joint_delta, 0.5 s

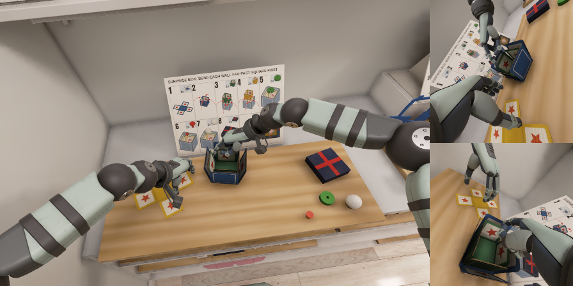R joints 108 11 67 71 34 -28 -66, 553 62 129, -20 12 -97, 51 86 0, 0, tips 28 65 80, 24 93 102, 5 33 53, -9 31 49. L joints 134 58 47 118 41 -3 -65, 486 215 131, 1 0 -100, -82 58 -1, 68, tips 13 -1 105, 18 -80 106, 3 -82 105, -10 -83 102. Torso joints 688. Base. Camera 165 133 715, 61 -4 -79, -12 -99 -5

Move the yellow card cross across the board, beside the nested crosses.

Rt500500500i500500500m500500500r500500500 L440387509475586689855504t500504499i500499499m500501500r500500500
